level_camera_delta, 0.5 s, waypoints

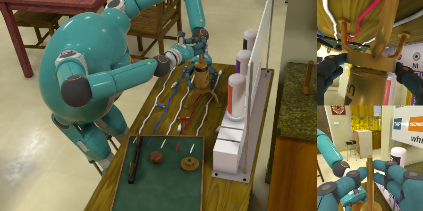R 85 747 1309, 62 9 78, 79 -1 -62, 5, tips 0 -11 145, 12 11 146, -12 11 147. L 92 962 1332, -6 45 -89, 99 14 0, 71, tips 0 42 147, 12 -40 149, -12 -51 147. Base. Camera 1046, -5 62 78, 100 9 0

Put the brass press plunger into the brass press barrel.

R503501513500497500495t500523488i500483492m500481491 L500500500500498501486t500483498i500524496m500500500 B500500500
